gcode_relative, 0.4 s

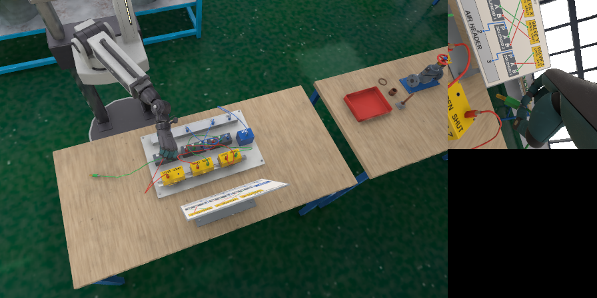R 688 150 1060, 45 -47 -76, 89 33 32, 0, tips 17 38 105, 19 55 103, 7 33 72, -8 29 65, -17 31 58. Base. Camera 1228 104 2276, -38 23 -90, 35 93 9

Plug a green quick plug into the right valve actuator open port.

G91 G1 X10.1 Y18.8 Z-28.4 A-16.9 B0.7 C12.1 S0.0
